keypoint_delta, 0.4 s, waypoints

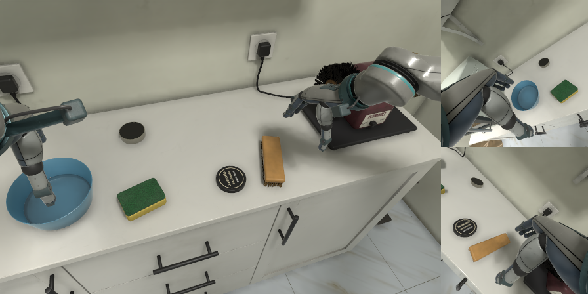R 207 448 456, -5 100 -4, -51 1 86, 93, tips 15 -10 122, 21 103 119, 4 105 123, -13 105 119, -28 101 98. L -236 334 250, 0 100 0, 49 0 -87, 93, tips 15 10 122, 21 -103 119, 4 -105 123, -13 -106 119, -28 -102 98. Camera 610, 3 75 66, 100 -5 0

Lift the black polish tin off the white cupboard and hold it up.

R537506529396460440421476452 L507573645464500487532501512
